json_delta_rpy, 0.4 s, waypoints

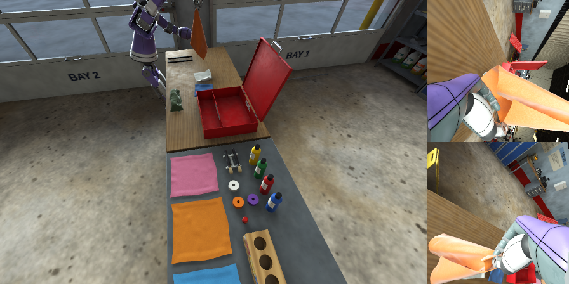R 447 -45 1307, -30 -29 -91, 89 -44 -15, 0, tips 13 42 123, 17 53 124, 7 45 62, -10 43 56. L 421 66 1048, -42 -76 50, -49 65 58, 14, tips 15 -26 124, 15 -67 125, 6 -43 74, -10 -40 66. Base. Camera 262 -1851 1734, 10 64 -76, 98 -18 -2

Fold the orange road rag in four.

{"right": {"position": {"x": 0.3, "y": 0.2, "z": -0.2}, "thumb": {"thumb_x": 4.3, "thumb_y": 14.6, "thumb_z": -6.3}, "index": {"index_x": 2.7, "index_y": -14.8, "index_z": -6.3}, "middle": {"middle_x": 0.0, "middle_y": 0.1, "middle_z": 0.0}, "ring": {"ring_x": 0.0, "ring_y": -0.5, "ring_z": 0.1}}, "left": {"position": {"x": 2.6, "y": -16.3, "z": -2.8}, "rotation": {"roll": -3.6, "pitch": 15.5, "yaw": -1.9}, "grip": 0.15, "thumb": {"thumb_x": 0.2, "thumb_y": -0.1, "thumb_z": 0.0}, "index": {"index_x": -0.1, "index_y": -0.6, "index_z": 0.0}, "middle": {"middle_x": -0.8, "middle_y": 0.1, "middle_z": 0.1}, "ring": {"ring_x": 0.2, "ring_y": 0.0, "ring_z": 0.5}}, "base": {"forward": 0.0, "left": 0.1, "turn_left": 0.0}}
